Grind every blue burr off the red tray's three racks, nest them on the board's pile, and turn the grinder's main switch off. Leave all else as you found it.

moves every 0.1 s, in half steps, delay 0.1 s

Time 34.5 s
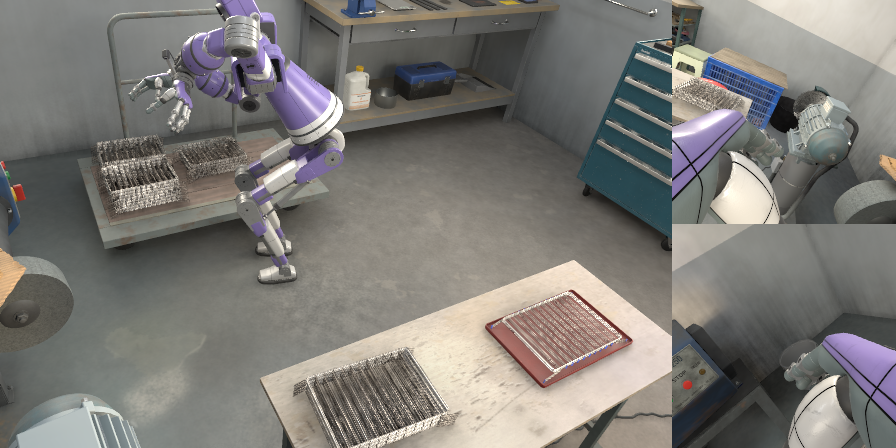C538 R334743747475546415405504530096t515488623i521606624m504606625r487607622e433758797 L390693609441553439428500569096t515512623i521394624m504394625r487393622e450631620

hold
R500506500 L500506500e496490516
R500522500e499516511 L496522499e484450577
R500540500e498530517 L494540500501500498500e475458590
R499546502e498538517 L492550500501500496500e475502554
R500538500500500500500e495538514 L493550498501500496500e482534511
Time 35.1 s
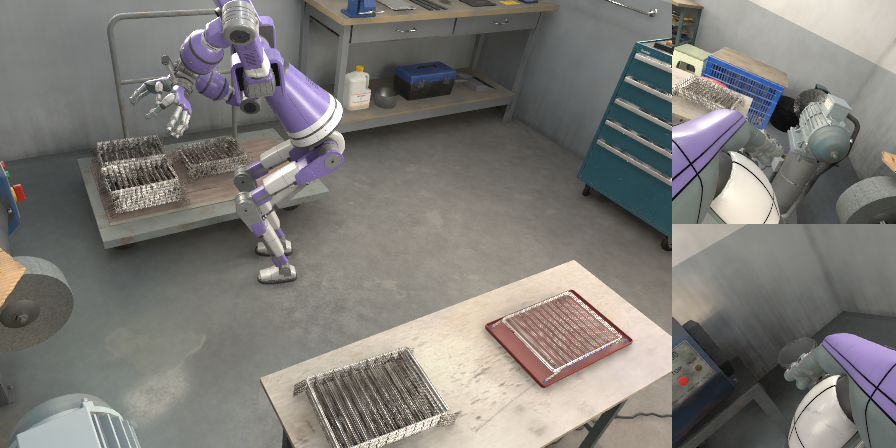C538 R334748747475546415405504530096t515488623i521606624m504606625r487607622e433761799 L389697608442553439428501569096t515512623i521394624m504394625r487393622e446625631

R501522498e495526512 L495536497e489530499
R500506500e496508509
hold
R500498500
L499502498501500498500
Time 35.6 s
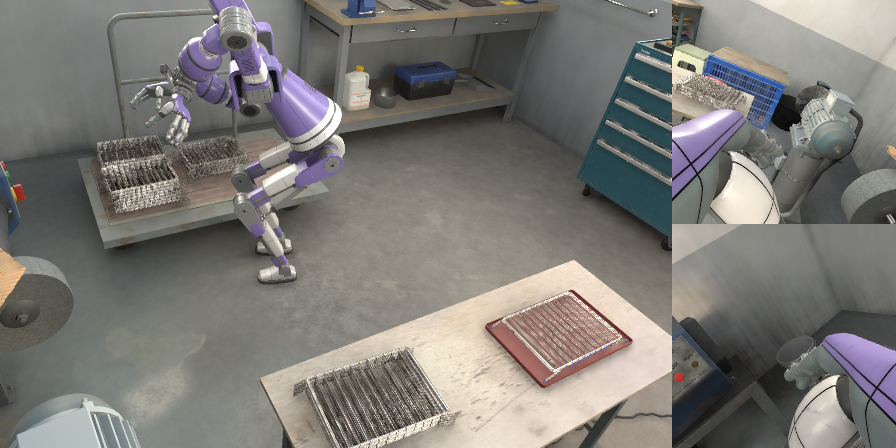C538 R334753747475546415405504530096t515488623i521606624m504606625r487607622e433766802 L388704608443554439428502569096t515512623i521394624m504394625r487393622e444630633

hold
B501501501
B503504503
B507508507
B512513511
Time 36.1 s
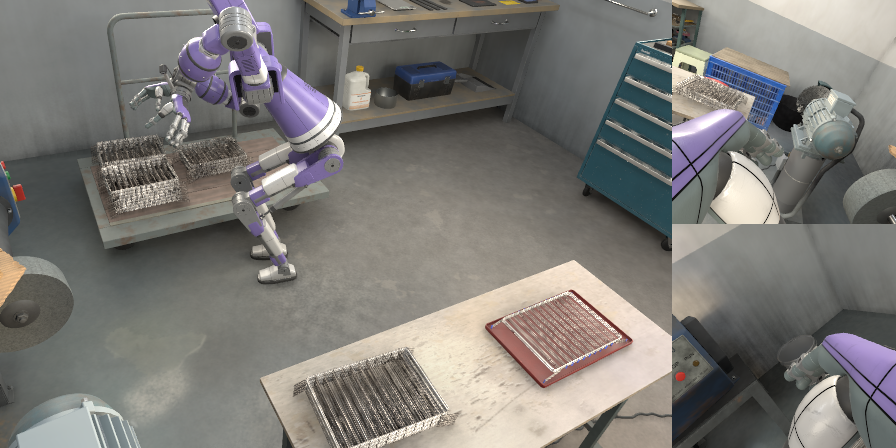C538 R334753745476546415404504529096t515488623i521606624m504606625r487607622e432766801 L388704607444555439427502569096t515512623i521394624m504394625r487393622e444630632

B517518515
B521523518
B524527521
B526530524
B529533527
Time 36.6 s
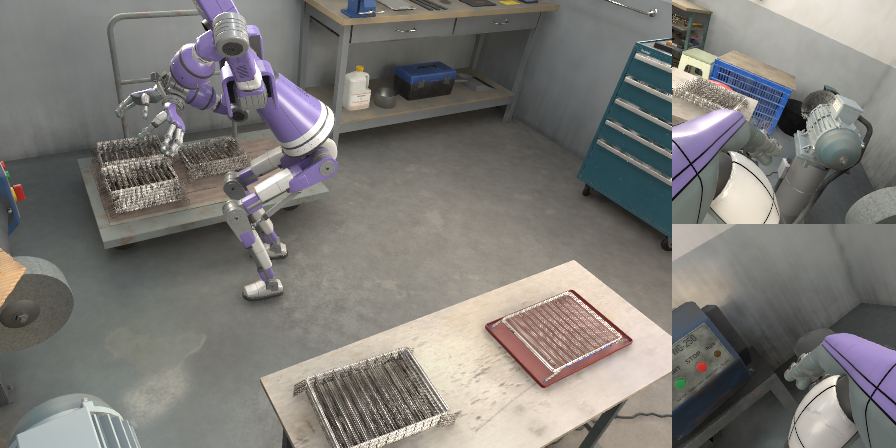C538 R325753724481546413403504523096t515488623i521606624m504606625r487607622e421766787 L388704589447555435423502564096t515512623i521394624m504394625r487393622e442630619

B531536529
B533537530
B535540532
B536541533
B535541533
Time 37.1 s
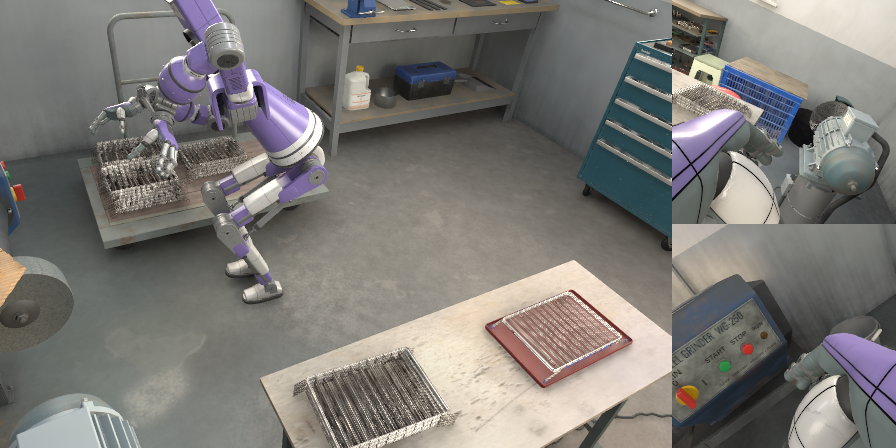C538 R315753690490546412401504514096t515488623i521606624m504606625r487607622e403766760 L391704562454555431417502556096t515512623i521394624m504394625r487393622e442630595

B535540533
B534539532
B533538531
B531536528
B529534527
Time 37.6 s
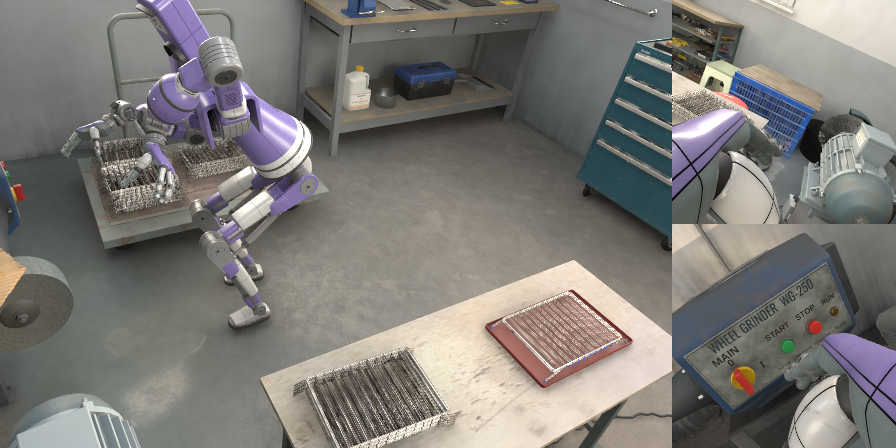C538 R306753645501547411400504501096t515488623i521606624m504606625r487607622e386766729 L398705527463556426411502546096t515512623i521394624m504394625r487393622e444630569

B527530525
B523526522
B519521518
B516517514
B512513510
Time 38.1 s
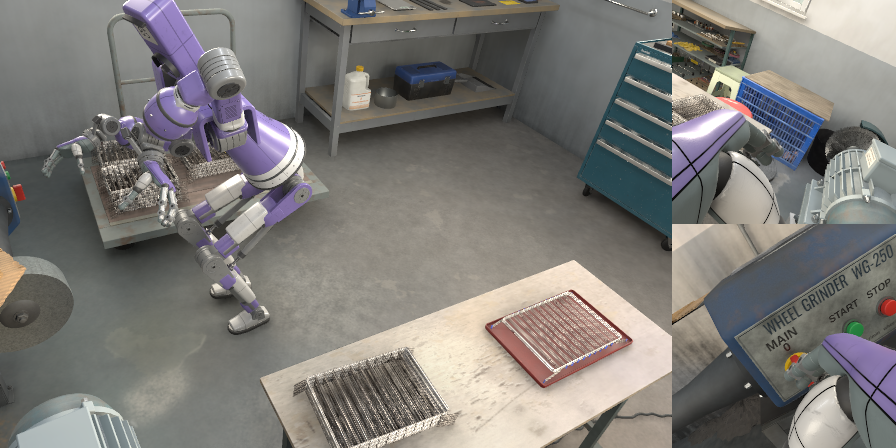C538 R304753617507547412400504494096t515488623i521606624m504606625r487607622e377766704 L404705507469556423408502539096t515512623i521394624m504394625r487393622e448630550

B507508506
hold
hold
hold
hold
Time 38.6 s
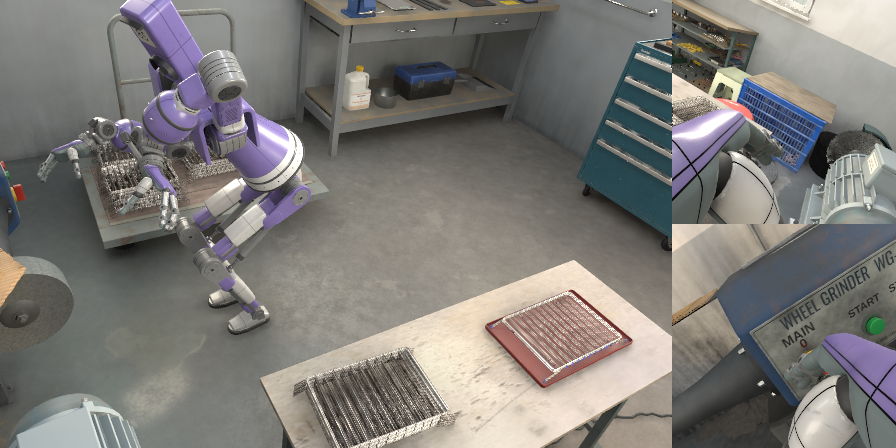C538 R304753610509546412400504492096t515488623i521606624m504606625r487607622e375766698 L406704502470555422407502537096t515512623i521394624m504394625r487393622e449630545

hold
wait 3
L499500498499500504500
L498500494498498509500
L498502492496496516500
L495502489494494522500
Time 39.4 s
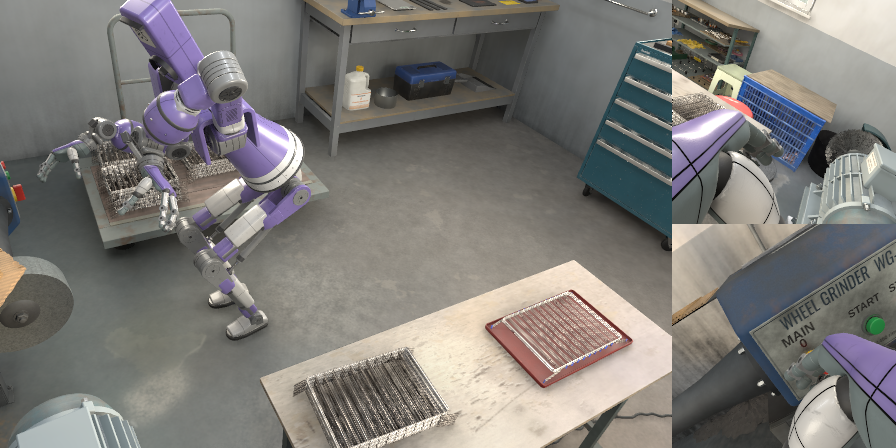C538 R304753610509546412400504492096t515488623i521606624m504606625r487607622e375766698 L406704501469554422407499536096t515512623i521394624m504394625r487393622e449631545

L494502485493494529500
L495502481493492535500
L496502478491490542500
L496504476488488549500e525530470
L497506474490486553500
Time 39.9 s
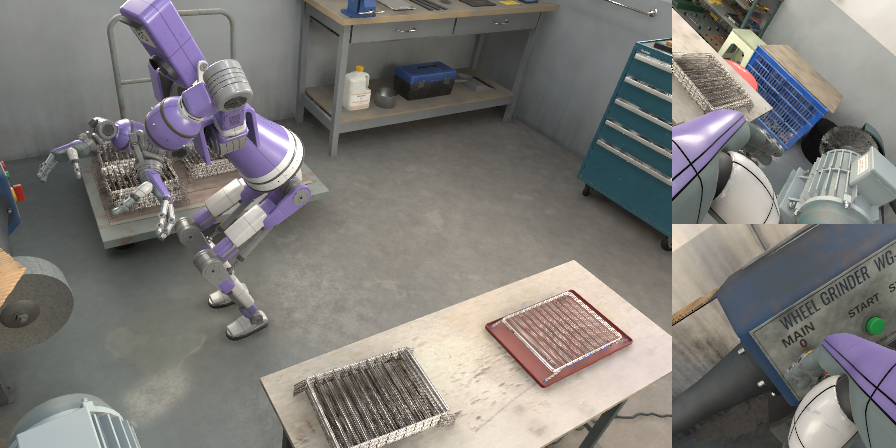C538 R304753610509546412400504492096t515488623i521606624m504606625r487607622e375766698 L405704497462539416408476531096t515512623i521394624m504394625r487393622e453634541

L498508471489484559500
L498510471489482565500
L498514471490480569500
L500518471492476577500e531550469
L505522472493476579500e530552473
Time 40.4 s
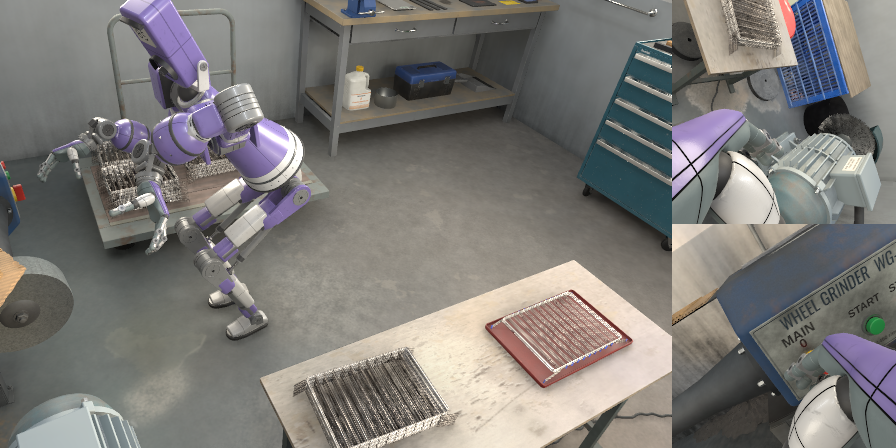C538 R304753610509546412400504492096t515488623i521606624m504606625r487607622e375766698 L404705490462509408429433523096t515512623i521394624m504394625r487393622e460645533

L505526474492474583500e531560471
L504530476495474586500e532566473
L504538476498472590500e532572473
L503542481500472591500e529572478
L502548483501472593500e528574480
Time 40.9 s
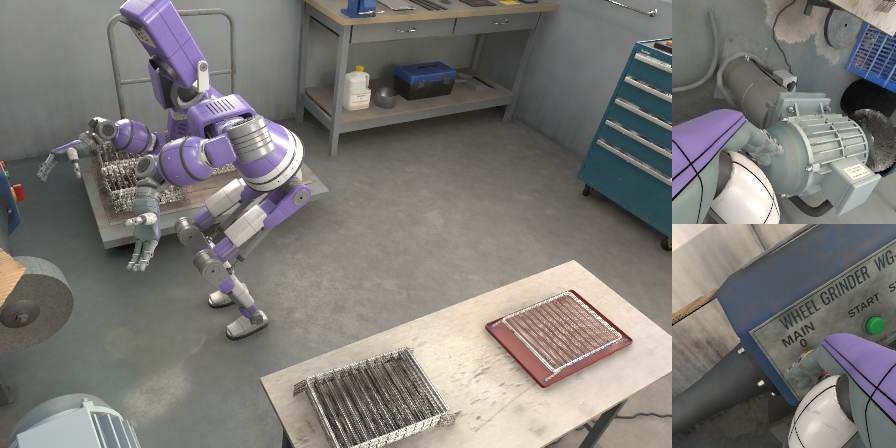C538 R304753610509546412400504492096t515488623i521606624m504606625r487607622e375766698 L406712482489484402490402517096t515512623i521394624m504394625r487393622e468661525

L499552488503472595500e525578485
L495556491506472596500e522582488
L490558494507474595500e521586492
L485558498507474595500e515582494
L480562503510474597500
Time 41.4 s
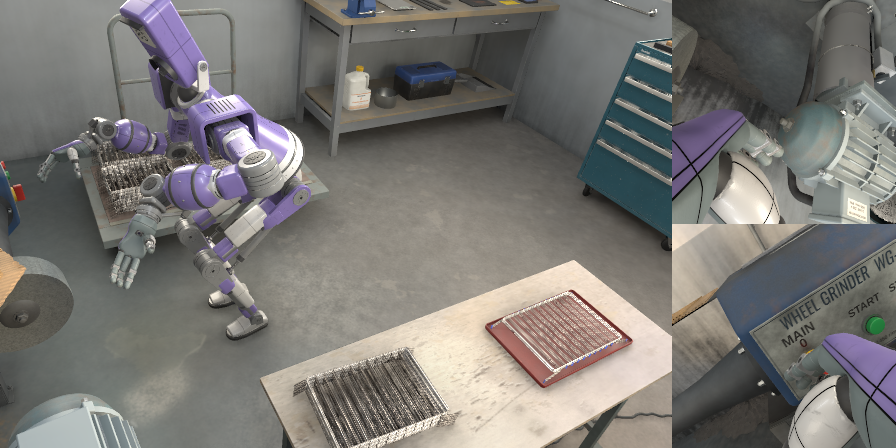C538 R304753610509546412400504492096t515488623i521606624m504606625r487607622e375766698 L407725479526493404562425522096t515512623i521394624m504394625r487393622e475682521

L475560509513476594500
L470556512513478594500
L469550515514480589500e503576510
L465550518515482585500e501574512
L462544521514484583500e500572515
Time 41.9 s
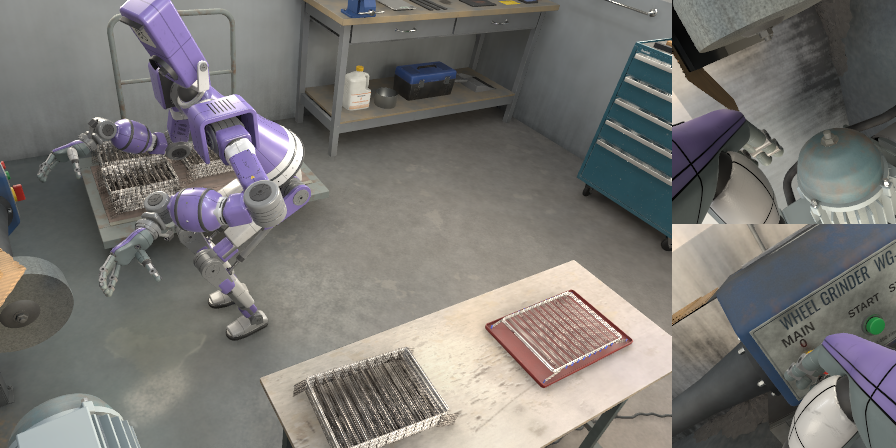C538 R304753610509546412400504492096t515488623i521606624m504606625r487607622e375766698 L401742482536531412593491535096t515512623i521394624m504394625r487393622e477704522

L463538523514486581500e497568518
L463532523515488577500e495562518
L461526525516490572500e493558519
L463522525515490569500e491558521
L465518524515492562500e491552521
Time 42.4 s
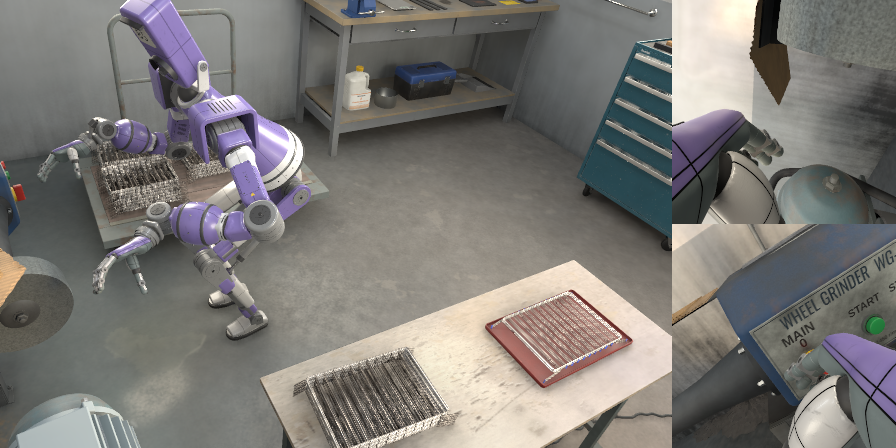C538 R304753610509546412400504492096t515488623i521606624m504606625r487607622e375766698 L391751487516559421577542548096t515512623i521394624m504394625r487393622e476721527

L469514523513494556500e491546521
L473510522511494549500e491540519
L475508521510496545500e490534517
L478504518509496539500e492530515
L482504517507498531500e493524512
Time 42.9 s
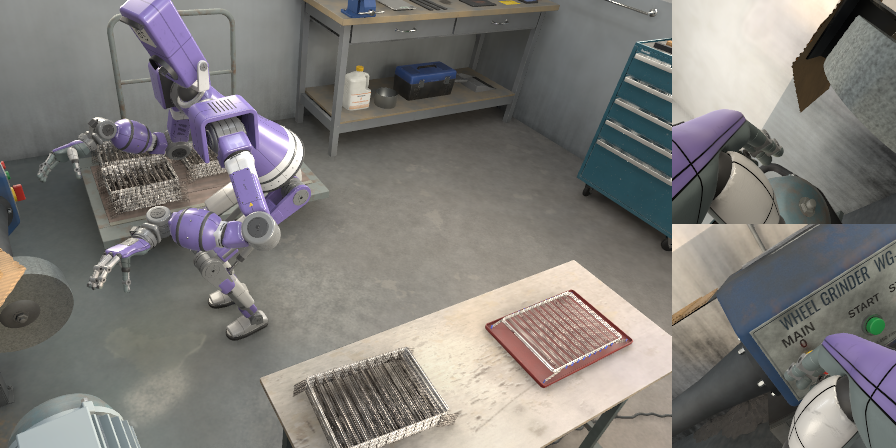C538 R304753610509546412400504492096t515488623i521606624m504606625r487607622e375766698 L382756493488569429544568559096t515512623i521394624m504394625r487393622e474733532

L485502514507498525500
L490500509505500517500
L493500506503500512500
hold
hold
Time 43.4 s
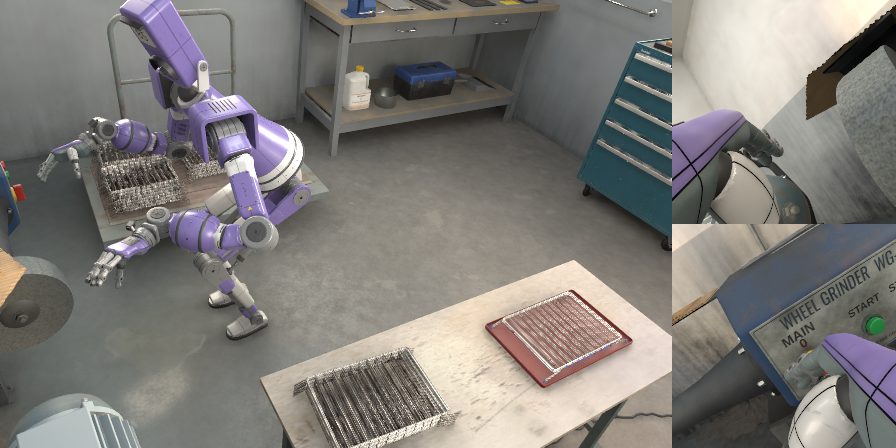C538 R304753610509546412400504492096t515488623i521606624m504606625r487607622e375766698 L377756497471568433526573563096t515512623i521394624m504394625r487393622e472738535

hold
R497504497508494512500t500503501i500499501m500499500r500499500
R492508492516490529500t500509503i500495502m500497501r500496500
R487514489525484545500t500503501i500497501m500496500
R484518488532478556500t500510502i500491502m500496500r500495500
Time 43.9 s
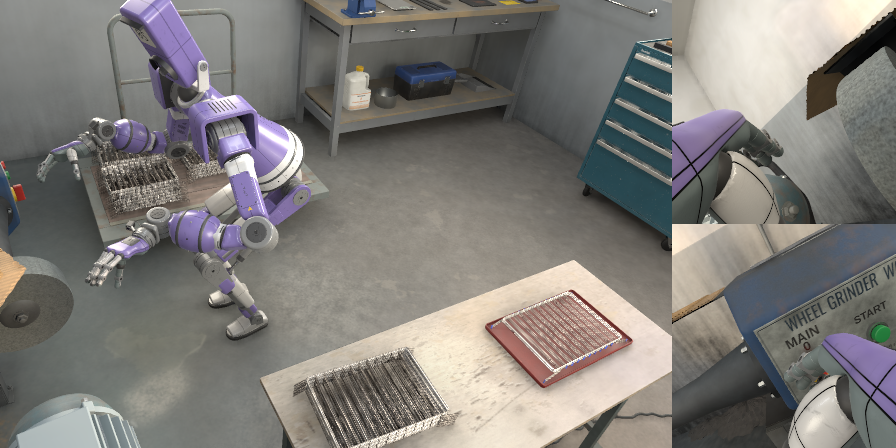C538 R303754609508552415401495488096t515491624i521603625m504605626r488605622e373765699 L377756497471568433525573563096t515512623i521394624m504394625r487393622e472738535

R482522488536476565500t500500499i500498500m500500499r500498500
R481524491539476568500t500502500i500497500m500496500r500495500
R481522493539476568500t500500499i500499499m500495500
R479522493539476568500t500503499i500497499m500495500r500495500
R480524495541476568500t500503500i500497500m500495500r500496500
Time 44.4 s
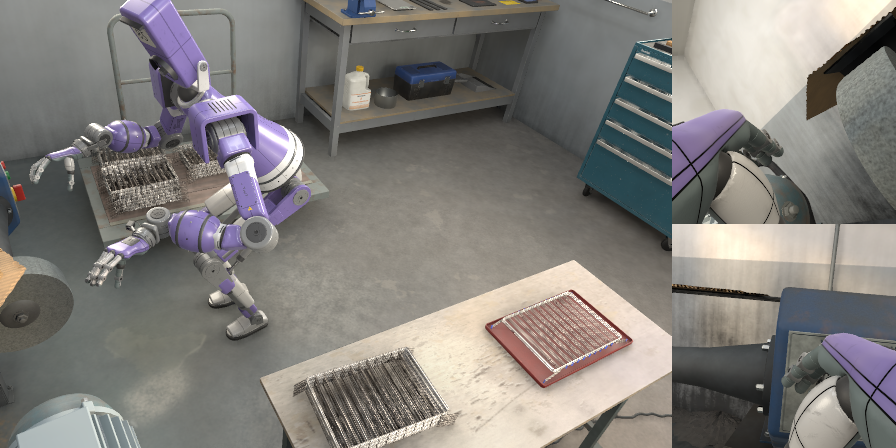C538 R299759608490574433418455464088t515496625i521597626m504600625r488599622e365759707 L377756497471568433525573563096t515512623i521394624m504394625r487393622e472738535

R479522498541476568500t500505500i500495500m500495500r500495500
R480520501541476568500t500505500i500495500m500495500r500495500
R480518501539476568500i500496500m500495500r500495500
R482518503539476568500t500504500i500496500m500495500r500496500
R483518505541476568500t500505500i500495500m500495500r500495500
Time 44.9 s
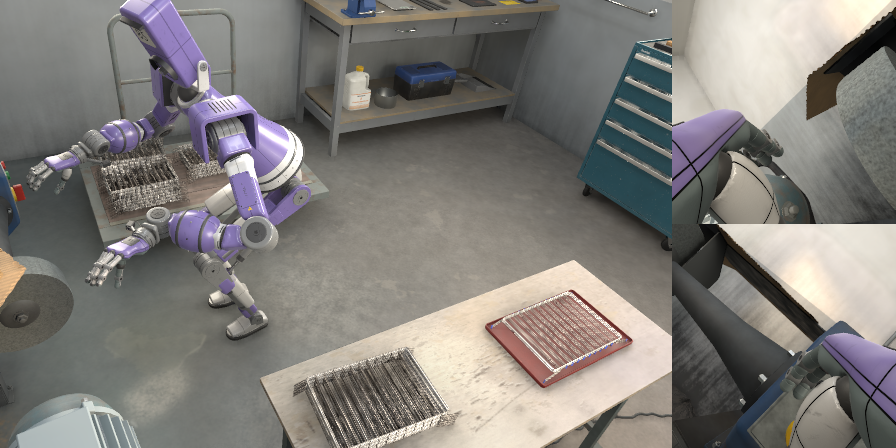C538 R291765608450575457470439427072t515504624i521590625m504591625r488590622e356752712 L377756497471568433525573563096t515512623i521394624m504394625r487393622e472738535

R485516506541476566500t500505500m500495500r500495500
R483514507539476566500t500504500m500498500r500495500
R486512508537476567500t501517499i500491500m500495500r500496500
R490512509537476569500t500504500i500495500r500496500
R492510508537476567500t500502500i500495500m500495500r500496500
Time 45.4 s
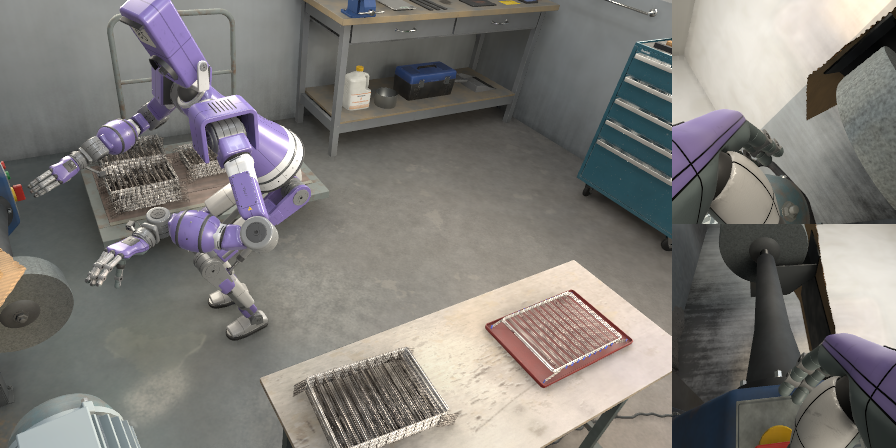C538 R286768609422552466515462409060t515510624i521585625m504586625r488583622e351746716 L377756497471568433525573563096t515512623i521394624m504394625r487393622e472738535

R489510507533478559500t499500500i500497500m500495500r500495500
R475510499524484543500i500497500m500495500
R464510489513492523500t500507499i500496499m500498499r500497500
R462508483505496509500t500501500i500498500m500498500
R467508484t500504500i500496500m500498500r500498500
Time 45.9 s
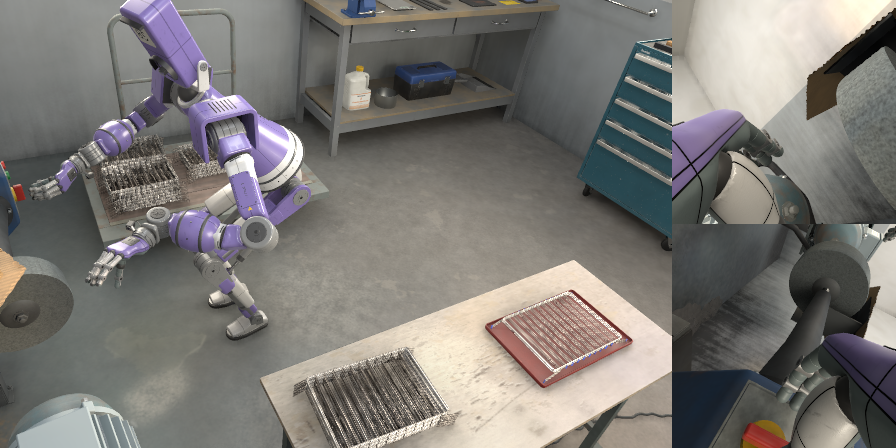C538 R280770610410517460541503409043t515519624i521576625m504577625r488577622e347743715 L377756497471568433525573563096t515512623i521394624m504394625r487393622e472738535

R467506486t501513498i500492499m500495499
R472506487t500501500i500499500m500499500
R483504492t500495501m500499501
Ri500504501
hold
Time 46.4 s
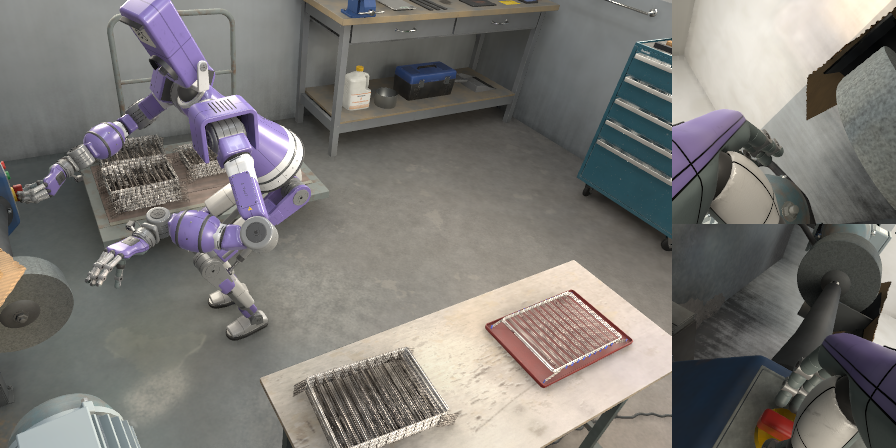C538 R273771606410517459542504409033t515525624i521571625m504574625r488575622e342743710 L377756497471568433525573564096t515512623i521394624m504394625r487393622e472738535

Rt500499500
Rt500504500i500497500m500496500r500497500
Rt500506500i500494500m500494500r500495500
Ri500494500m500494500r500495500
Rt500505500i500494500m500494500r500495500
Rt500505500i500494500m500494500r500495500
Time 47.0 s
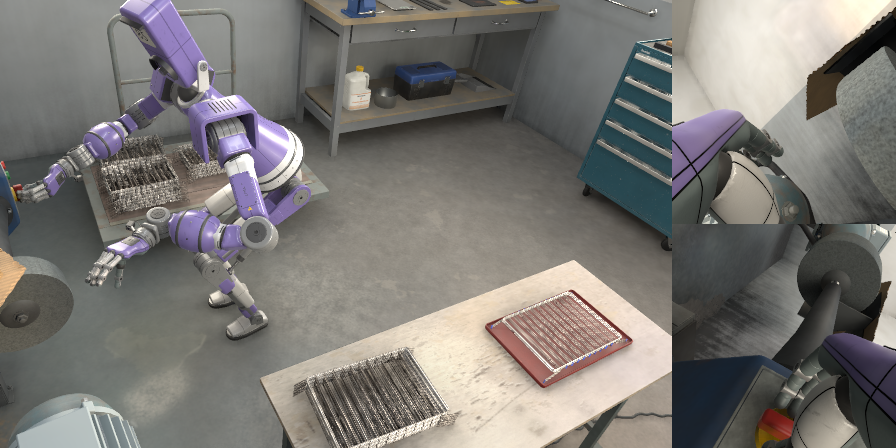C538 R273771606410517459542503409029t515525625i521569626m504568626r488570622e342743710 L377756497471568433525573563096t515512623i521394624m504394625r487393622e472738535

Rt500505500i500494500m500494500r500495500
Rt500505500i500494500m500494500r500495500
Rt500505500i500494500m500494500r500495500
Rt500505500m500499499r500495500
R498500501t499505500i500499499r500495500
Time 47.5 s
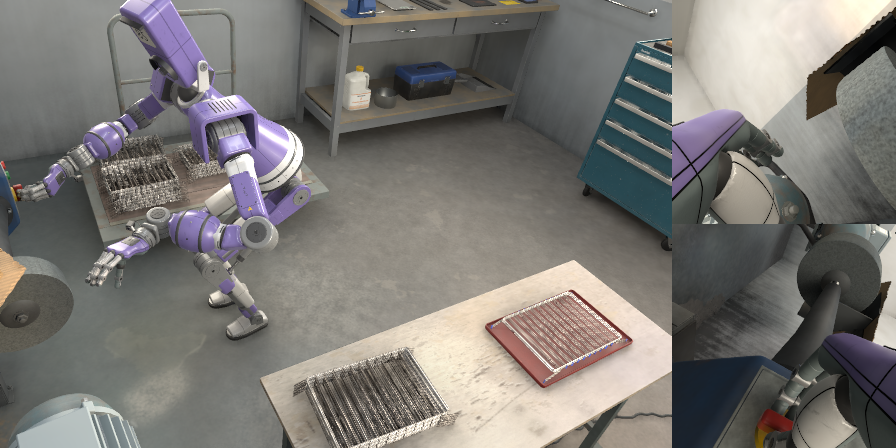C538 R273771606410517459542503409013t516532625i521560626m504560626r488563622e342743710 L377756497471568433525573564096t515512623i521394624m504394625r487393622e472738535

Rt501514495i500490496m500493497r500491500
Rt503527488i499482493m500488496r500494498
R498500501498500499500t505537480i498476489m500486494r501492497
R498498501482500486500r501492497
R500498500463502473500r501494497
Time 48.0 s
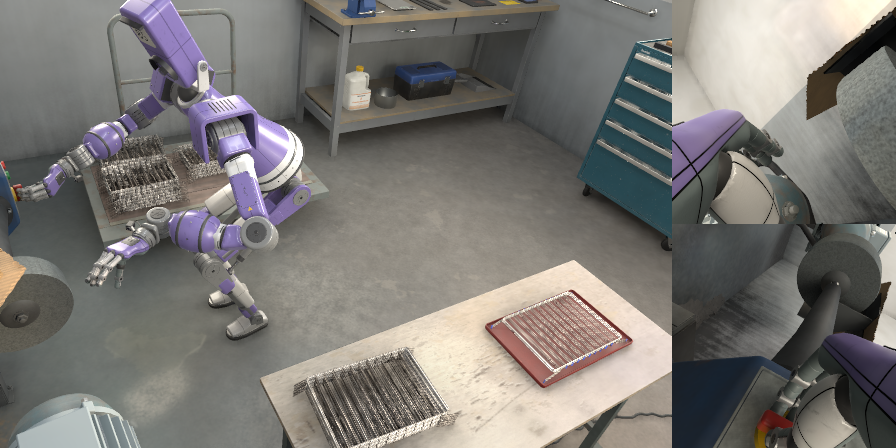C538 R273771606411517459542503410009t515534624i522558625m503558625r487558622e342743709 L377756497471568433525573564096t515512623i521394624m504394625r487393622e472738535

R501498502453502465500i496479491
R499496502451502464500i496482492r501491496
R498494501451502464500t510539480i497485493r501490496
R496492501451502464500
R497490503451502464500t516541480i503489495m502487494r500488495
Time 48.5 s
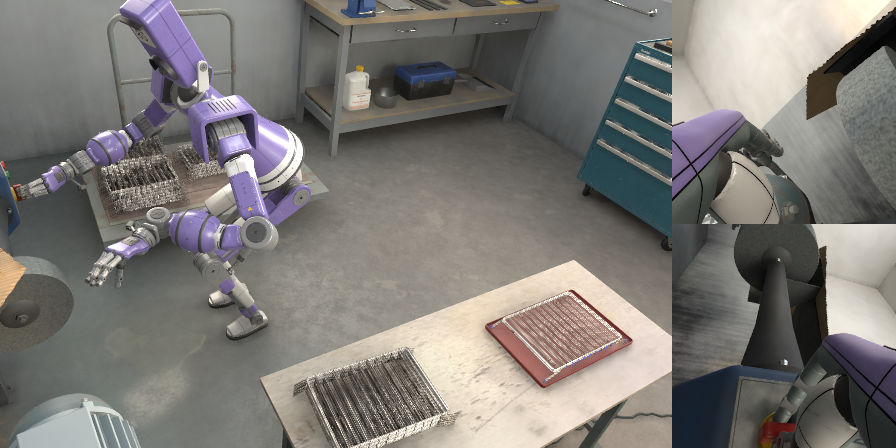C538 R274772605417525451538460416009t507531624i517552624m503559626r488565623e349751706 L377756497471568433525573564096t515512623i521394624m504394625r487393622e472738535

R495492504448502462500
R495492504448504462500t517541479r500488495
R495494504448504460500
R495494504450502460500t517541479r499489496
R495494504450502462500
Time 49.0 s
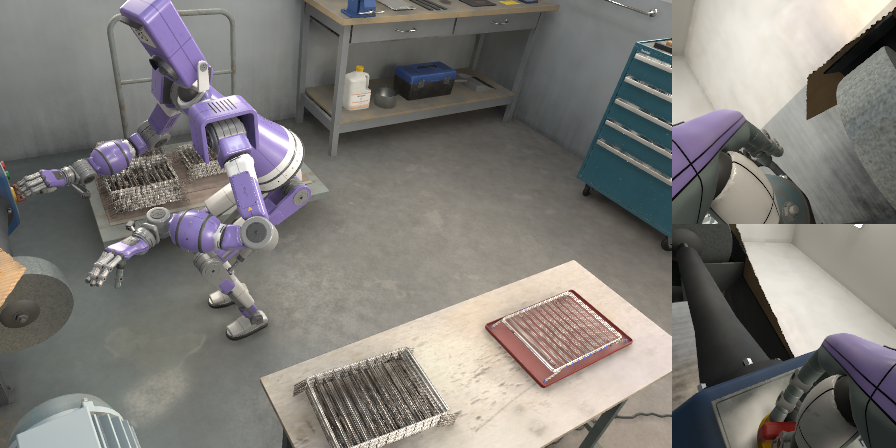C538 R274771605425527440519421441009t508532624i520552624m505560626r489567622e355758699 L377756497471568433525573564096t515512623i521394624m504394625r487393622e472738535

R495496505450502462500t519541479m499486494r499489496
R495496505448504460500
R495496505448504460500
R493498506450502462500t519541478r499491497
R493498506450502460500
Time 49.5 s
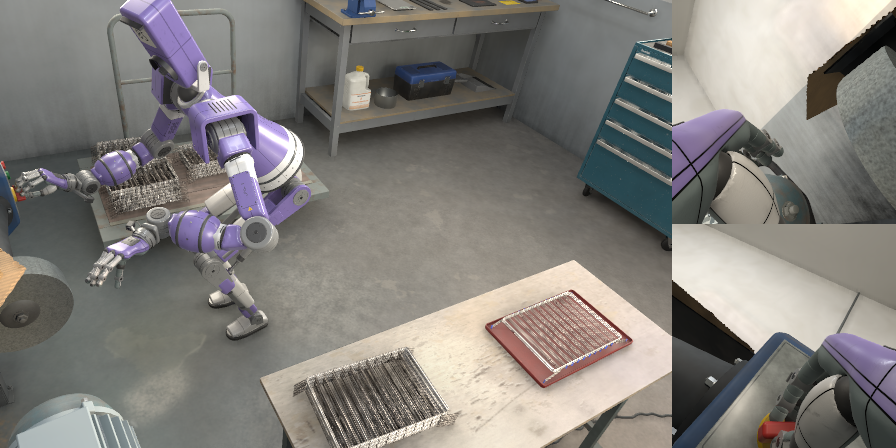C538 R274769604432522431494403475009t509532624i520552624m504560626r489566622e360763692 L377756497471568433525573564096t515512623i521394624m504394625r487393622e472738535

R493500506450502460500t520542478i500490495
R493500506450502460500
R493502506453502463500
R495502505468502474500
hold
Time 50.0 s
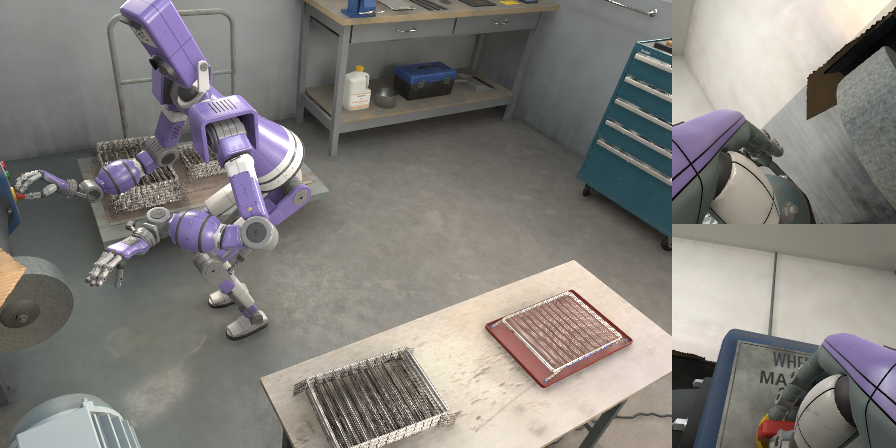C538 R274768605437512423464408515009t510532624i521552624m504560626r488566621e365767684 L377756497471568433525573564096t515512623i521394624m504394625r487393622e472738535

hold
R497504503520502511500t516532487i499493498m501488495r500492497
R496506501543502528500t506512497i500498499m500496498r500497499
R498506501556500537500t499499500i500500499m500501500r500501500
R501504502555500535500t497498500i500499499m499502500r500504501
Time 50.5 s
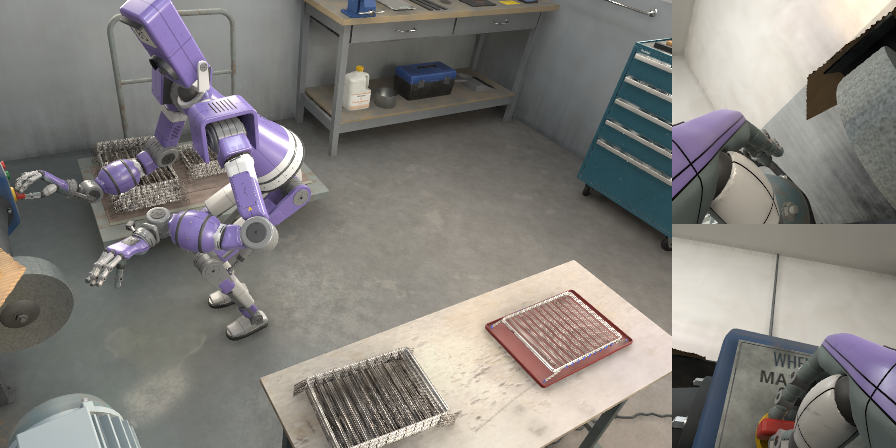C538 R274768605436513424469406510010t512532624i521554625m504560626r489565621e364766685 L377756497471568433525573564096t515512623i521394624m504394625r487393622e472738535

R513500517535502523500t497497499i500499499m500503500r500505501
R522498535517504508500t498497499i499499499m500503500r500504500
R511502561509512494500t500495500i499502499m500505500r500506500
R489504582509522487500t503492500i500512500m500509499r500510500
R470510593512532484500t504493500i500514501m500508499r499509500
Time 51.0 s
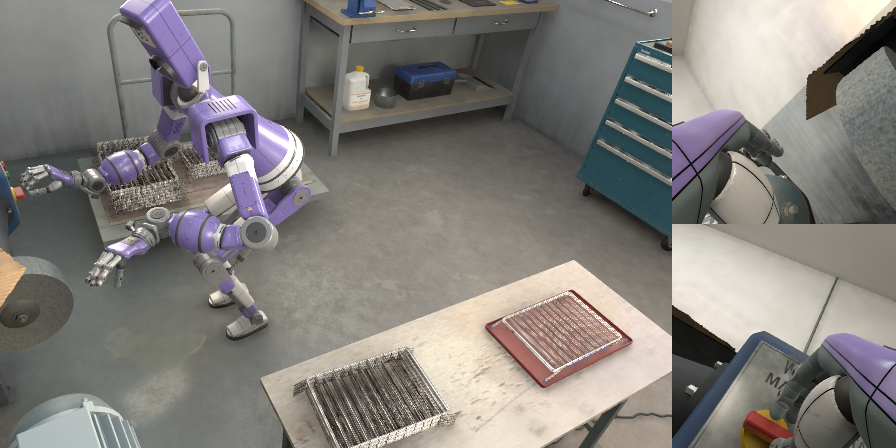C538 R276768612431523432483403484018t509528624i521556624m504564626r489572622e366764696 L377756497471568433525573563096t515512623i521394624m504394625r487393622e472738535

R457514593514536482500t504496500i500511501r499505500
R451514580512532482500r499500500
R448512566510530485500r500497500
R449508526506518492500t501500500r500496500
R454502492503508497500r500495500
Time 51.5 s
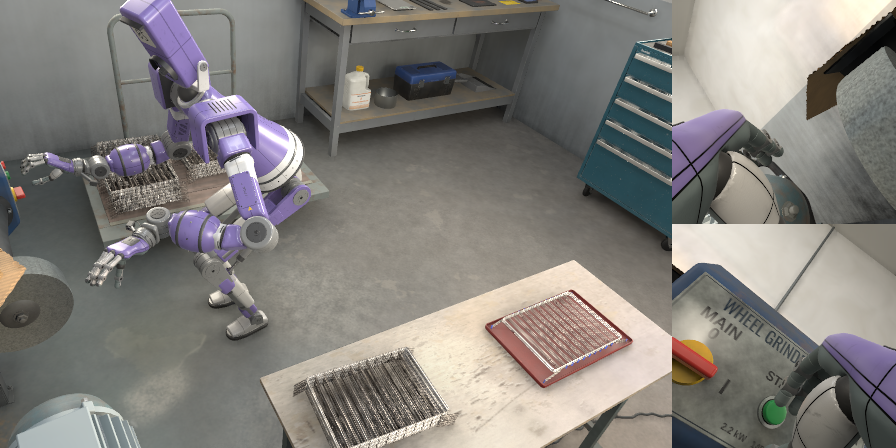C538 R265772635420541456464409481036t514521624i521571625m504572625r487579622e375766697 L377756497471568433525573563096t515512623i521394624m504394625r487393622e472738535

R465500478r500496500
R478500481r500497500
R484500486
R484500488
Ri500501501
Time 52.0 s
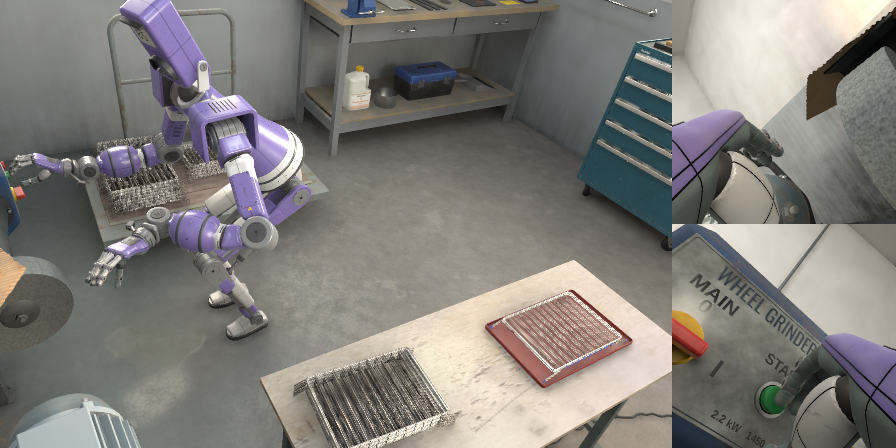C538 R257773632419542459462409481036t515521624i521571625m504572625r488573622e369766691 L377756497471568433525573563096t515512623i521394624m504394625r487393622e472738535

R495500495i500502501
Ri500503501
R498502499i500504501
R510502508i500505501
R524502518
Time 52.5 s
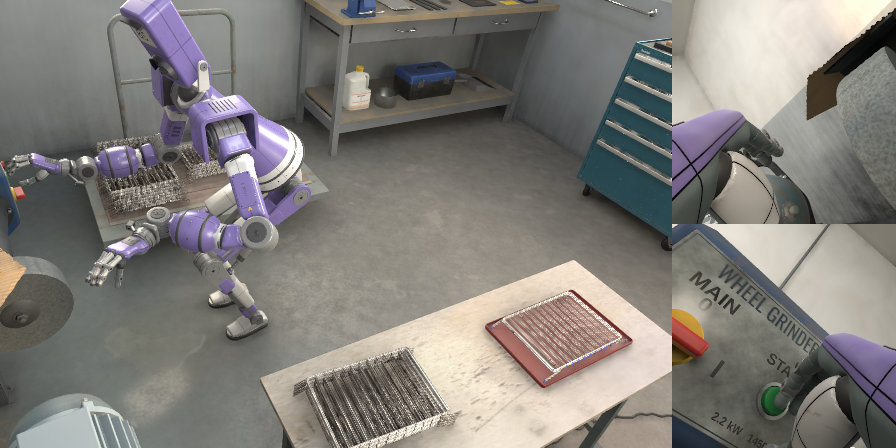C538 R256772631419542459463409481035t515521624i521569625m504572625r488573622e368766691 L377756498471568433525573563096t515512623i521394624m504394625r487393622e472738535

R539500529i500505501
R549500536i500501500
R554502539i500498500
R549500536
R539500529
